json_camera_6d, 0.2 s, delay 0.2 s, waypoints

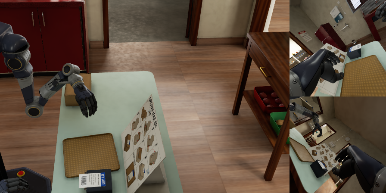R -474 365 1385, 76 19 63, 30 -95 -7, 26, tips 15 27 124, 21 67 125, 4 67 125, -13 68 121, -28 70 109. L -286 83 1719, 19 96 22, -49 -10 87, 36, tips 15 -22 125, 21 -72 125, 4 -73 125, -13 -73 122, -27 -75 109. Base. Camera 2054, 4 -80 -60
{"right": {"position": [-0.474, 0.365, 1.385], "rotation": [-0.584, -0.243, 0.775, 0.298, -0.952, -0.074], "gripper": 0.026, "thumb": [0.015, 0.027, 0.124], "index": [0.021, 0.067, 0.125], "middle": [0.004, 0.067, 0.125], "ring": [-0.013, 0.068, 0.121], "little": [-0.028, 0.070, 0.109]}, "left": {"position": [-0.286, 0.083, 1.719], "rotation": [-0.849, 0.274, -0.453, -0.492, -0.095, 0.865], "gripper": 0.036, "thumb": [0.015, -0.022, 0.125], "index": [0.021, -0.072, 0.125], "middle": [0.004, -0.073, 0.125], "ring": [-0.013, -0.073, 0.122], "little": [-0.027, -0.075, 0.109]}, "base": [0.000, 0.000, 0.000]}

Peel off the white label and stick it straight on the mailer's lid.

{"right": {"position": [-0.398, 0.348, 1.452], "rotation": [-0.246, -0.447, 0.860, 0.449, -0.839, -0.308], "gripper": 0.026, "thumb": [0.015, 0.026, 0.124], "index": [0.021, 0.067, 0.125], "middle": [0.004, 0.068, 0.124], "ring": [-0.013, 0.068, 0.122], "little": [-0.028, 0.070, 0.109]}, "left": {"position": [-0.286, 0.082, 1.719], "rotation": [-0.849, 0.273, -0.453, -0.493, -0.094, 0.865], "gripper": 0.035, "thumb": [0.015, -0.022, 0.125], "index": [0.021, -0.072, 0.125], "middle": [0.004, -0.072, 0.125], "ring": [-0.013, -0.073, 0.122], "little": [-0.027, -0.075, 0.109]}, "base": [0.000, -0.001, 0.000]}
